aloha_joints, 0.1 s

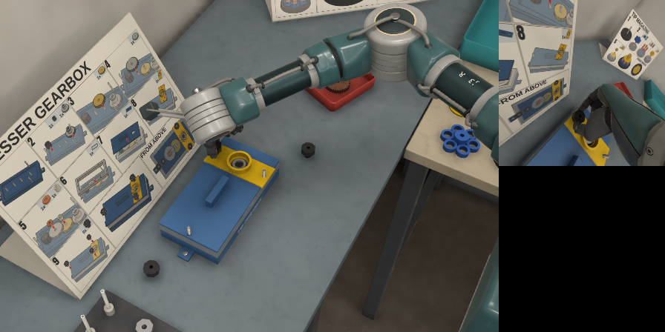R joints 85 30 -96 83 55 -100 122, 622 -169 77, 1 1 -100, 36 -93 -1, 12, tips 13 27 124, 15 64 125, 7 45 63, -10 42 56, -22 42 51. Torso joints 707. Base. Camera 171 487 1043, 30 -53 -79, -87 -50 0
[1.480, 0.526, -1.681, 1.451, 0.967, -1.749, 2.137, 0.13, 0.013, 0.027, 0.124, 0.015, 0.064, 0.125, 0.007, 0.045, 0.063, -0.010, 0.042, 0.056, -0.022, 0.042, 0.051, 0.707, 0.000, 0.000, 0.000]

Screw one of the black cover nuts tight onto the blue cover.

[1.484, 0.372, -1.686, 1.150, 1.173, -1.920, 2.464, 0.00, 0.017, 0.043, 0.120, 0.017, 0.047, 0.119, 0.007, 0.045, 0.063, -0.011, 0.042, 0.057, -0.022, 0.042, 0.051, 0.707, 0.000, 0.000, 0.000]
